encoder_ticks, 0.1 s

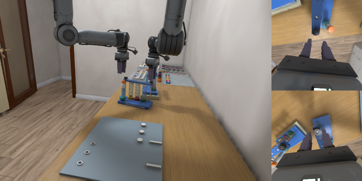R joints -1 -1 -17 92 -38 -92 -30, 383 -84 186, 0 0 -100, -100 8 0, 35. L joints -3 6 -31 99 36 -95 79, 372 123 201, 0 0 -100, -99 10 0, 35. Torso joints 709. Base. Camera -597 -359 428, 89 34 -31, 38 -92 6
2041,2035,1856,3098,1612,997,1704,35,2018,2111,1694,3179,2461,963,2950,35,709,0,0,2048

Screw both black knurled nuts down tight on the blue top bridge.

2056,2023,1882,3080,1484,994,1533,35,2045,2089,1662,3133,2489,977,3008,35,709,0,0,2048
